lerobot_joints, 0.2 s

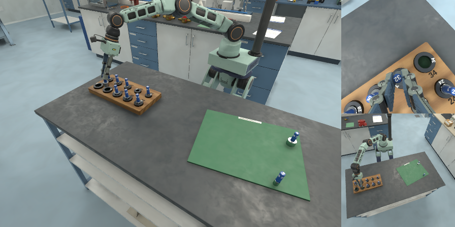R joints 38 62 29 40 -22 58 -10, 738 -353 128, 40 -9 -91, -21 -98 1, 15. Torso joints 335. Base. Camera 1169 498 617, -57 -50 -65, -66 75 -1
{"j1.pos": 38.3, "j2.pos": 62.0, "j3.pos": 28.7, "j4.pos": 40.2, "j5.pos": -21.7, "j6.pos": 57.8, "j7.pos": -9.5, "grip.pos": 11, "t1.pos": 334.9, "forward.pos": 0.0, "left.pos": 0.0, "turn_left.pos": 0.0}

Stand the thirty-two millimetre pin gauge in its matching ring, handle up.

{"j1.pos": 38.7, "j2.pos": 62.1, "j3.pos": 28.4, "j4.pos": 42.2, "j5.pos": -21.7, "j6.pos": 55.7, "j7.pos": -9.3, "grip.pos": 0, "t1.pos": 334.9, "forward.pos": 0.0, "left.pos": 0.0, "turn_left.pos": 0.0}
